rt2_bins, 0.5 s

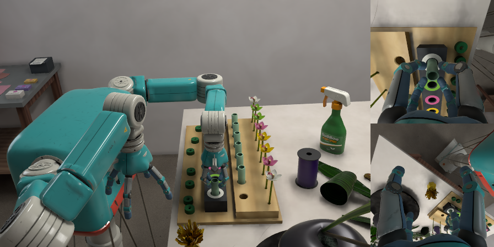R 271 -261 310, 0 0 -100, 0 100 0, 126, tips 0 -73 123, 72 0 123, 0 72 123, -72 0 123. L 396 67 107, -2 -1 -100, -59 -80 2, 35, tips 0 25 123, 24 0 123, 0 -23 123, -24 0 123. Base. Camera 562 -931 869, -21 85 -47, 98 20 -7

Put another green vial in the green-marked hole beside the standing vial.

0 128 128 128 128 128 128 0 128 128 128 128 128 128 128 128 128 128 128 128 161 167 153 128 128 128 176 128 128 128 128 128 128 128 128 128 128 128 128 128 128 128
